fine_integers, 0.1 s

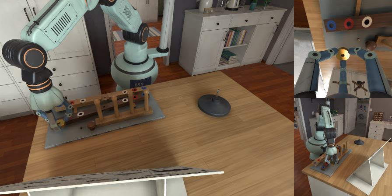R 423 -420 89, 0 0 -100, 45 89 0, 30, tips 0 -23 146, 20 12 146, -20 12 146. Base. Camera 896 -249 515, -74 25 -63, 32 95 0
42270,-41989,8945,7318,30501,-49,3046,0,-2307,14597,2001,1208,14557,-1986,1208,14555,0,0,0

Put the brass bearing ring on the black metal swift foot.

43936,-37488,11447,6669,30710,67,1577,0,-967,13997,387,220,13753,-404,209,13748,-1,5,-1
